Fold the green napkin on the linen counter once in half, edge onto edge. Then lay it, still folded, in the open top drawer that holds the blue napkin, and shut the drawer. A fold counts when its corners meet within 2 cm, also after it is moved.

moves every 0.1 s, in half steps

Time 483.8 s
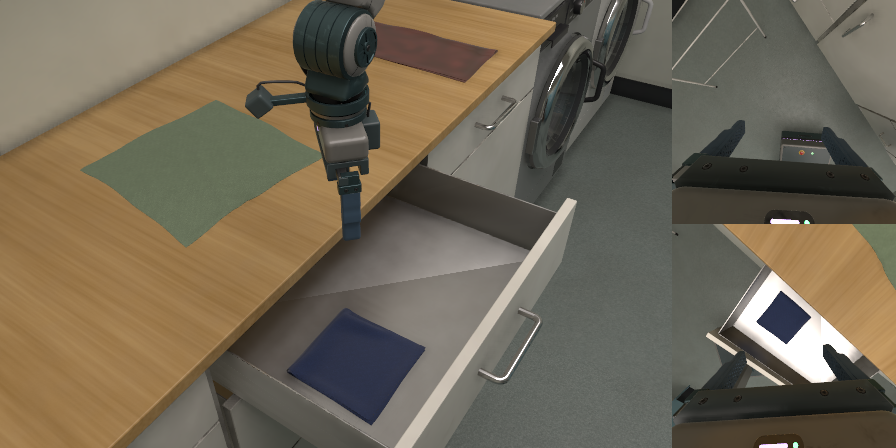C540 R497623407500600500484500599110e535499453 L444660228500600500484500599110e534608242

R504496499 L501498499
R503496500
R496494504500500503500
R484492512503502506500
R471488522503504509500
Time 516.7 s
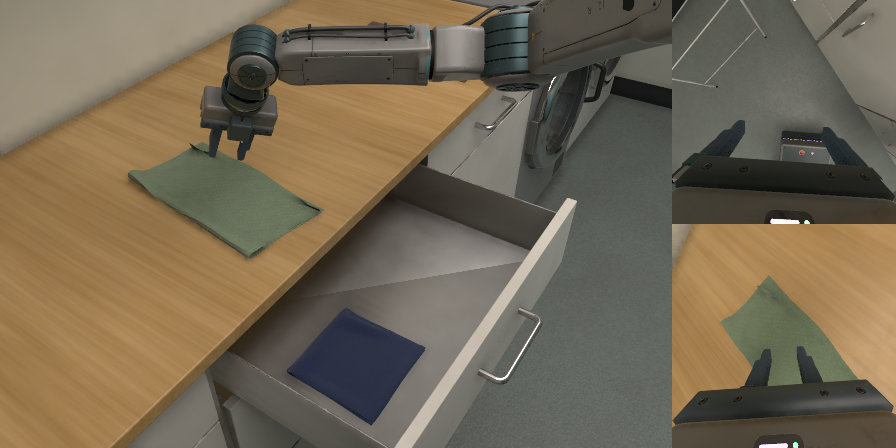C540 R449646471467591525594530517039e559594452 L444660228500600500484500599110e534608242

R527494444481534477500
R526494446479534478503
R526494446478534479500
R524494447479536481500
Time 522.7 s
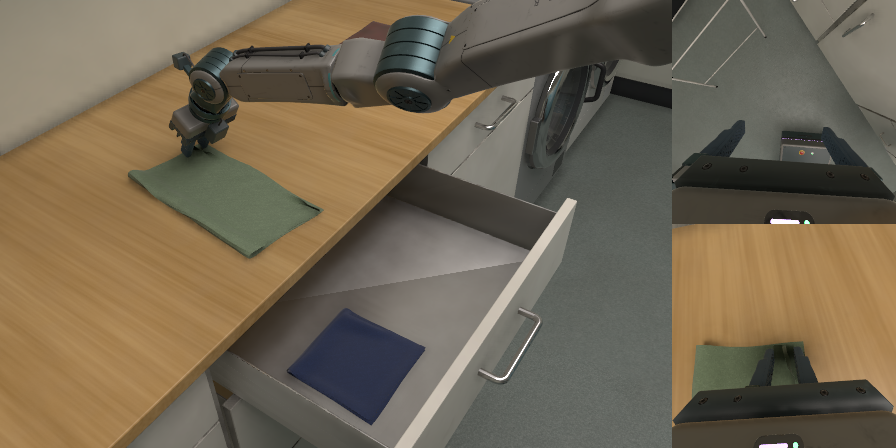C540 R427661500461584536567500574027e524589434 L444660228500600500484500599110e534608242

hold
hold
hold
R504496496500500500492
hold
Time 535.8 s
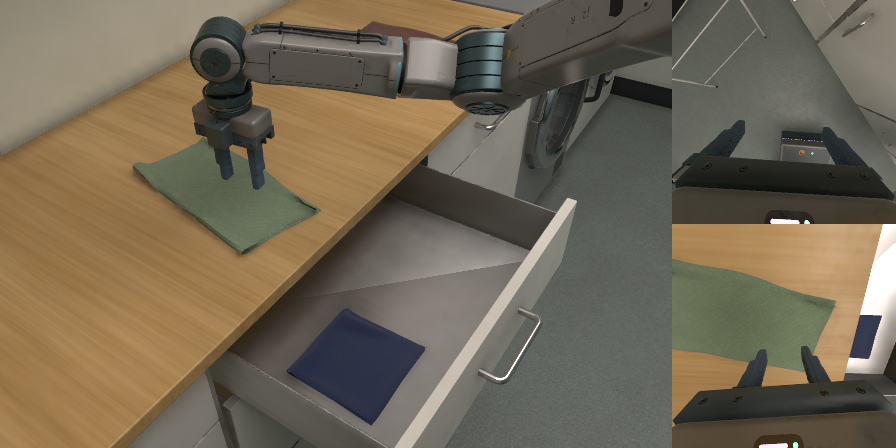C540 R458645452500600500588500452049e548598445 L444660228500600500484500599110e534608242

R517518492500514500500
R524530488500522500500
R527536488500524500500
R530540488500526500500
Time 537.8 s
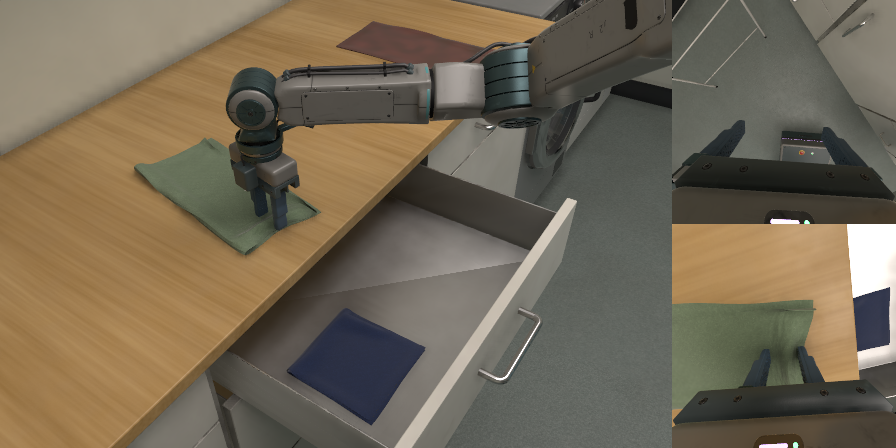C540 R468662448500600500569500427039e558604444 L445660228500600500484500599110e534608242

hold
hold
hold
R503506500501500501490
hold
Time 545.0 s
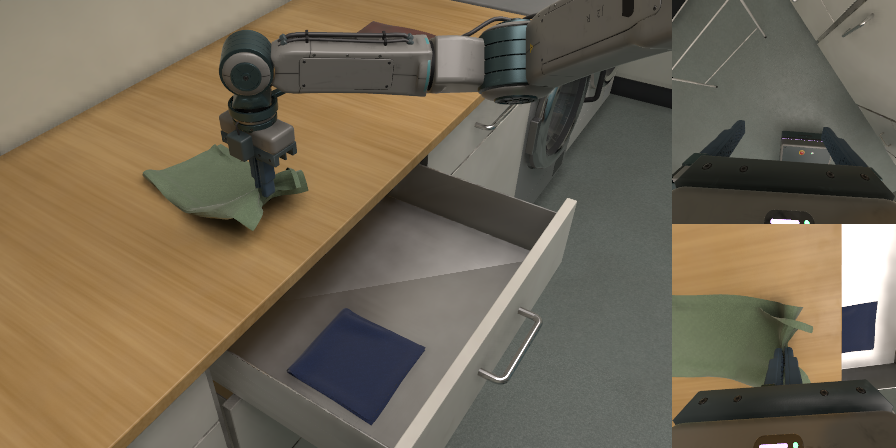C540 R467647449499600502578502437003e558597449 L445660228500600500484500599110e534608242

R504410493503476503500
R510412482501472501500
R518412469501468504500
R526414454501464504500
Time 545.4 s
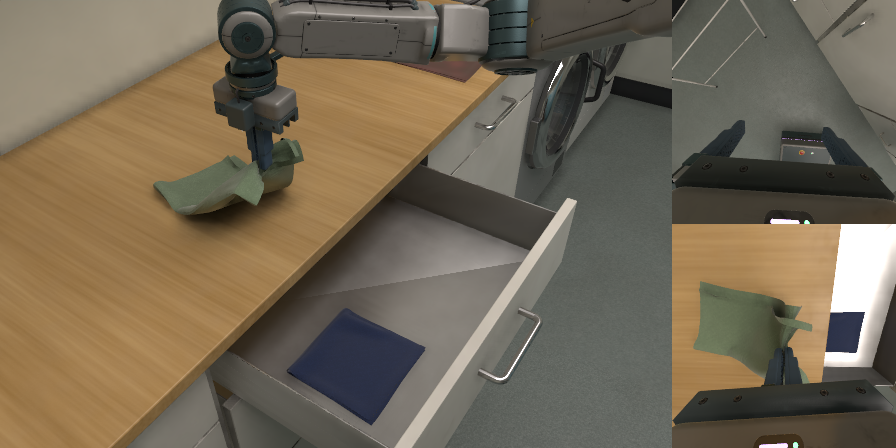C540 R468632446497600503587504451003e559590455 L444660228500600500484500599110e534608242

R535420437501460507500
R541426426501456507500
R544432421500454506500
R545434419498454507500
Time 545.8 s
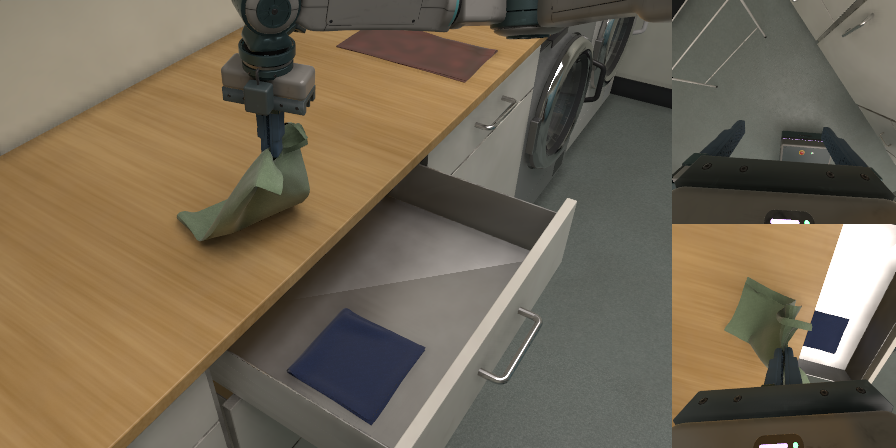C540 R474620434492600502596508474003e563580462 L445660228500600500484500599110e534608242

R547436418498456507500
R547436418498456507500
R545436417497454506500
R545436417497454506500
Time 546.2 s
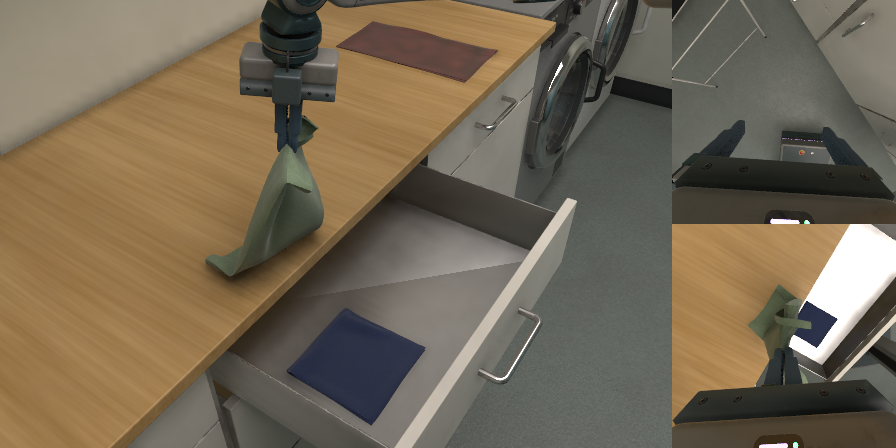C540 R481610421488599499599512500003e565570467 L445660228500600500484500599110e534608242

R545436417496454507500
R547436418496456507500
R547436418494456505500
R546436421494456505500
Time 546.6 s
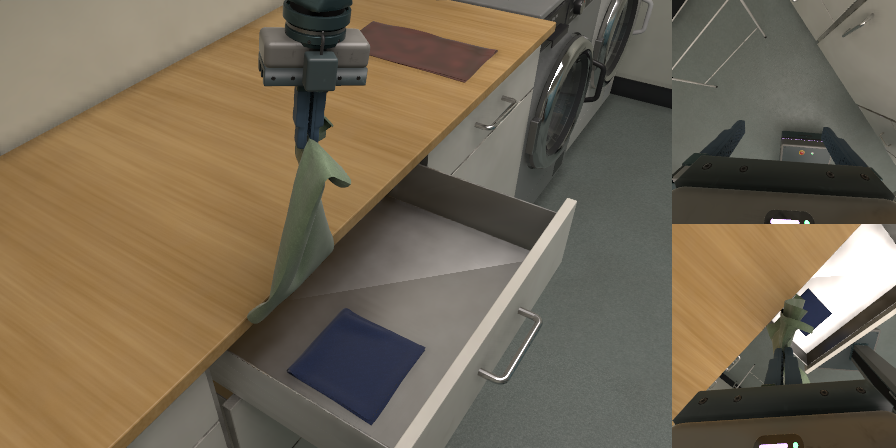C540 R488599407485599493595516525003e564564469 L444660228500600500484500599110e534608242

R544438424494456505500
R539446433496462504500
R531456446497470503500
R521470464497480503500
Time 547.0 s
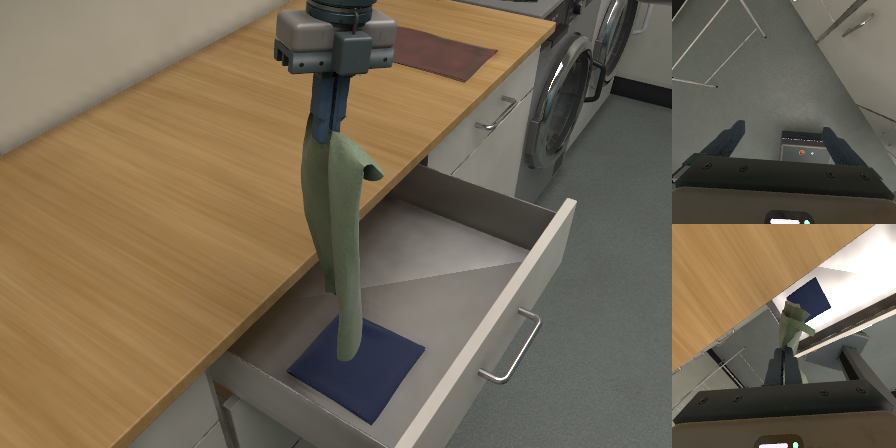C540 R494591396485598488588519544003e560569466 L444660228500600500484500599110e534608242

hold
R507492493
hold
hold
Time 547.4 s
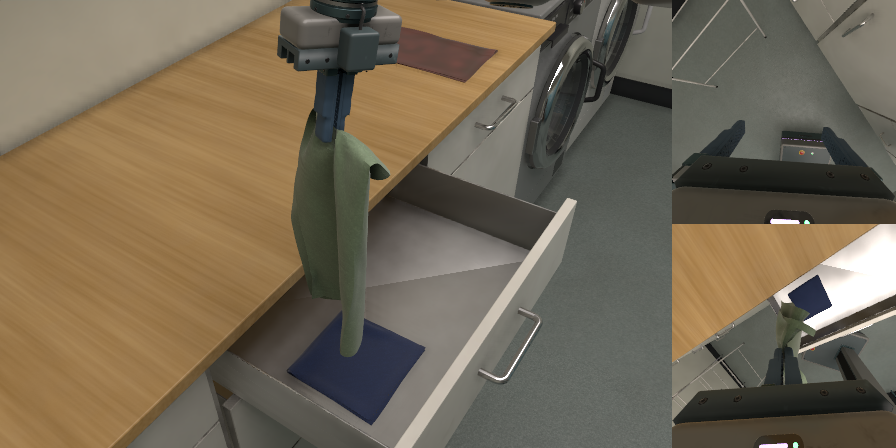C540 R495590395485598487586520547003e558571465 L444660228500600500484500599110e534608242

hold
hold
hold
hold
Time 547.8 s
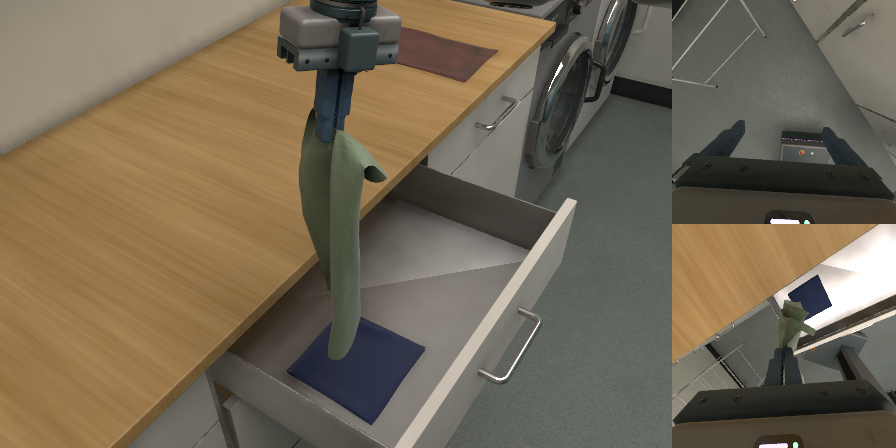C540 R495590395485598487586520547003e558571465 L444660228500600500484500599110e534608242

hold
hold
hold
hold
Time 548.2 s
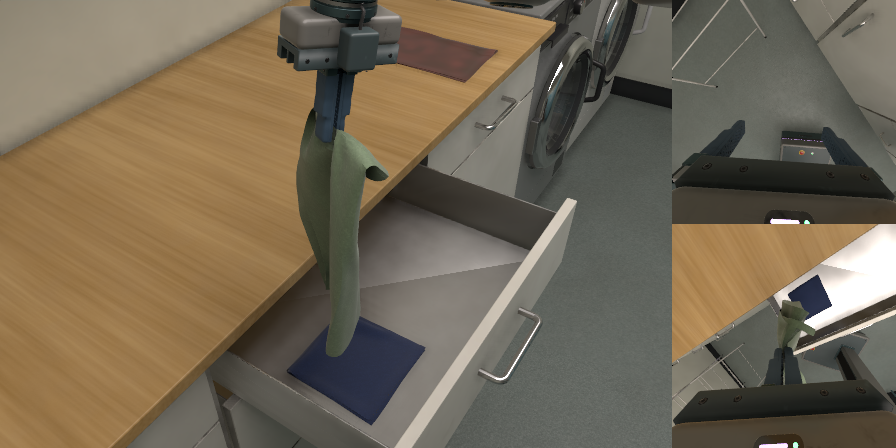C540 R495590395485598487586520547003e558571465 L444660228500600500484500599110e534608242

hold
hold
hold
hold
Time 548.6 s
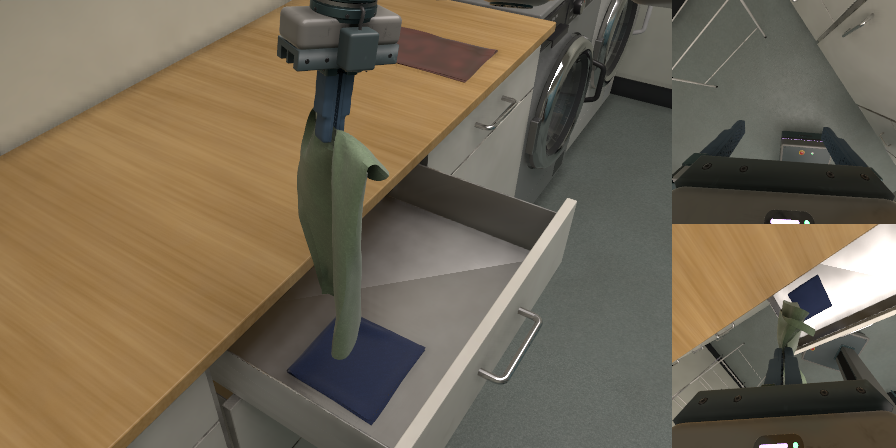C540 R495590395485598487586520547003e558571465 L444660228500600500484500599110e534608242

hold
hold
hold
hold
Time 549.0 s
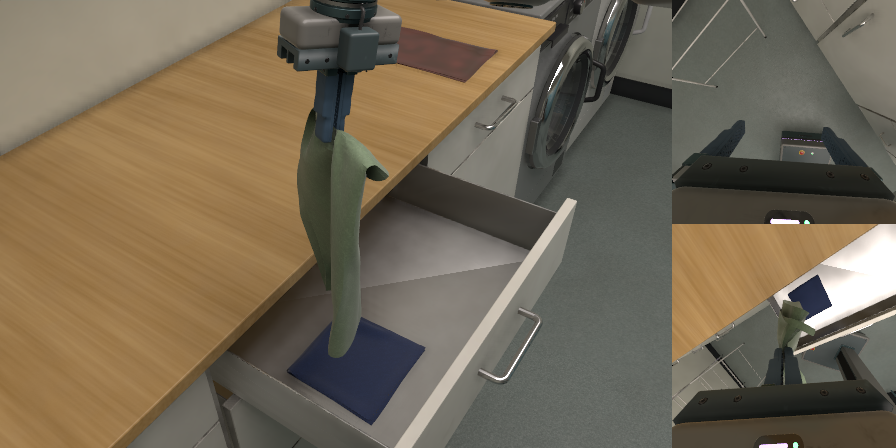C540 R495590395485598487586520547003e558571465 L444660228500600500484500599110e534608242

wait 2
R504502499500498500500
R504522496501492499500
R504546496503484500500
R503572494504478499500
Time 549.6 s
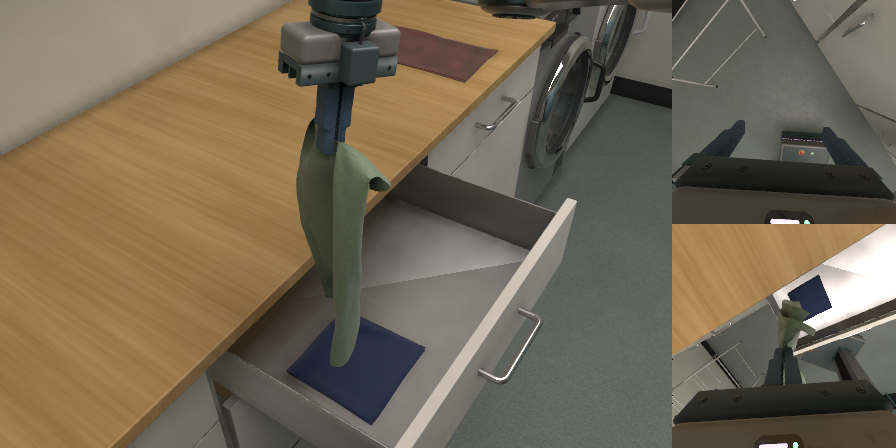C540 R495595394486598487584519551003e559574464 L444660228500600500484500599110e534608242

R503588494504472499500
R503596492504470499500
R503598492504468499500
R503600492506468500500
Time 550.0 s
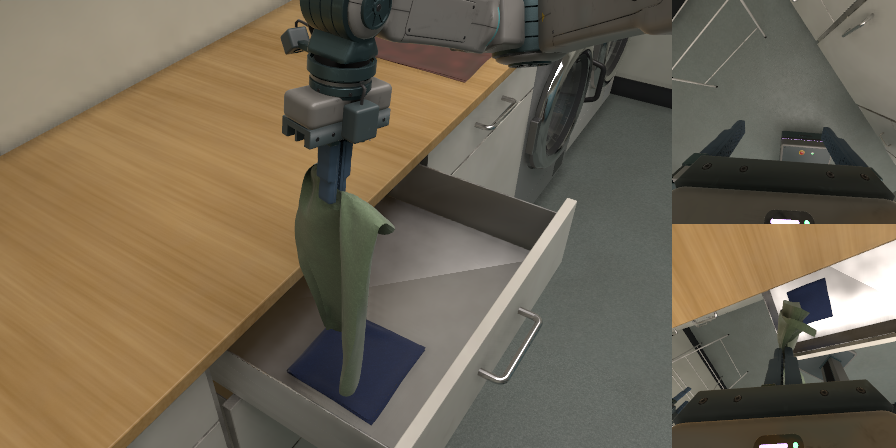C540 R495611393489598487574517566003e563588457 L444660228500600500484500599110e534608242

R504600493507468499500
R507600496507470499500
R513598505507472499500
R525586523509478497500
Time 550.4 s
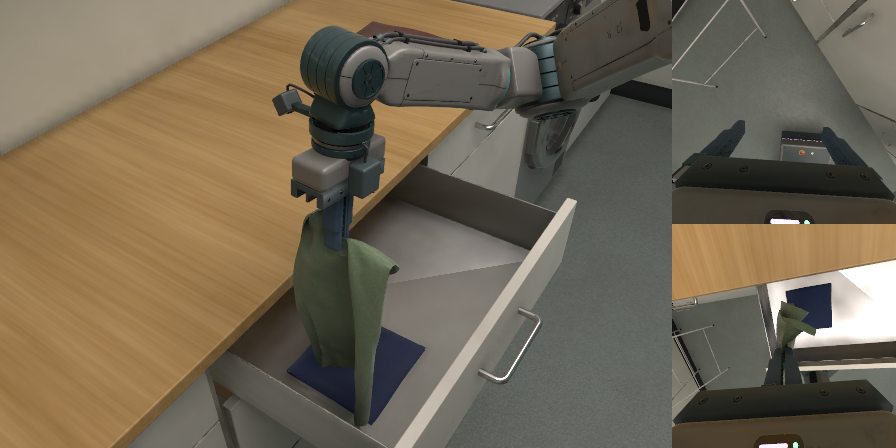C540 R495629393492599489561514578003e570603448 L444660228500600500484500599110e534608242

R537572542509484495500
R548556560510492493500
R554544570512496492500
R556536574512500492500
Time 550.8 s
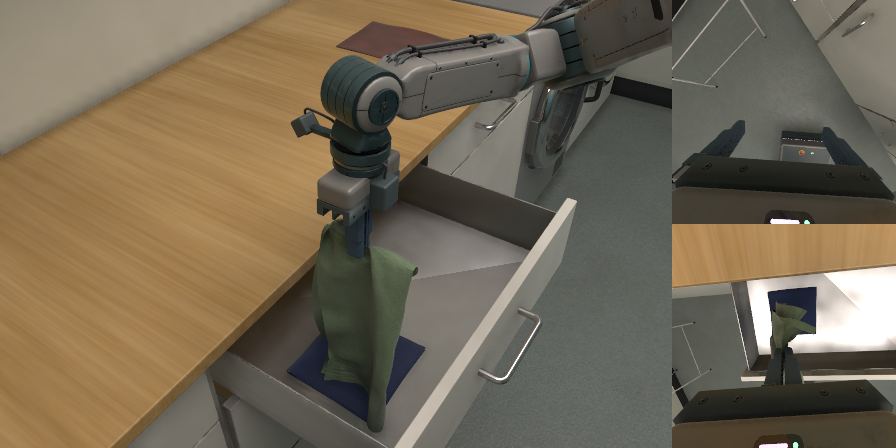C540 R502638402496600493557508581003e579596455 L445660228500600500484500599110e534608242

R557534575510502490500
R557536573509502492500
R556540571507500493500
R553544568507500493500
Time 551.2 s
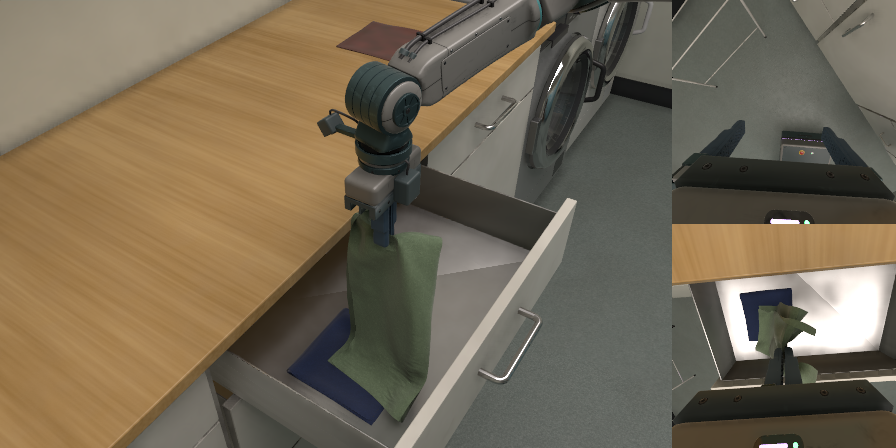C540 R512646416501600500558500581003e582573468 L444660228500600500484500599110e534608242

R552548567506500495500
R549552564
R549556561503500497500
R548558560
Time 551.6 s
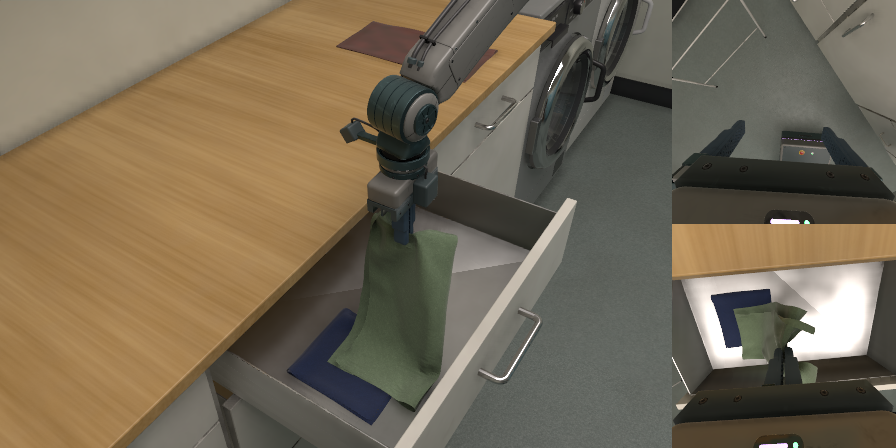C540 R519654426503600502558497581003e578553473 L444660228500600500484500599110e534608242

R546560558
R546560558
R545562557
R545560557
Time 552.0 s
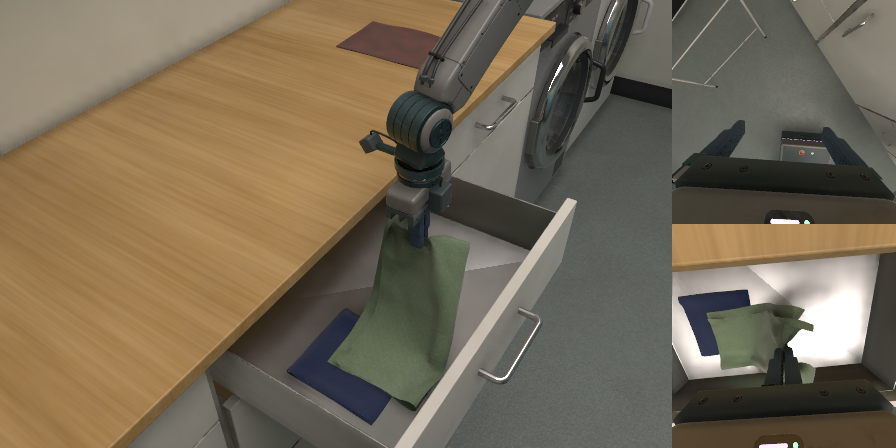C540 R527667437504600502558496581003e578549474 L444660228500600500484500599110e534608242

R545558557499500501500
R544554552498500504500
R541552549498500504500
R537550548497500506500
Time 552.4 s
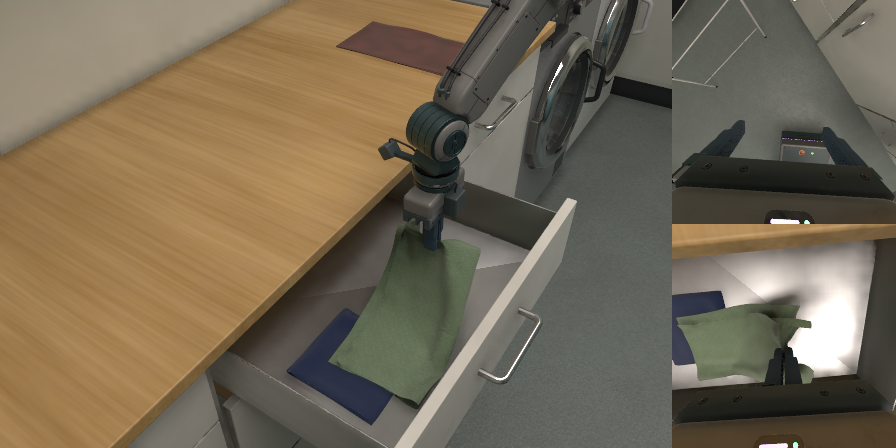C540 R533676445502600501558498581003e586554474 L445660228500600500484500599110e534608242

R537548548496500504500
R537548548494500505500
R538546547494500505500
R534542542496500507500
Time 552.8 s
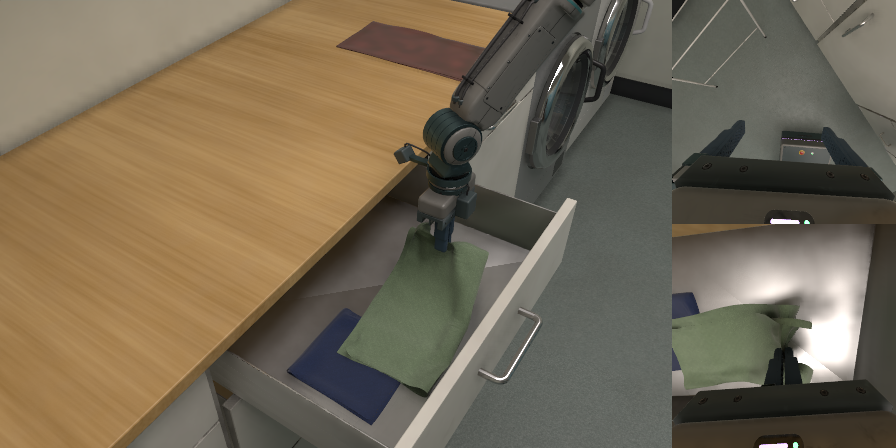C540 R540685454499600497558503581003e593559472 L445660228500600500484500599110e534608242

R529536536
R519522523
hold
hold
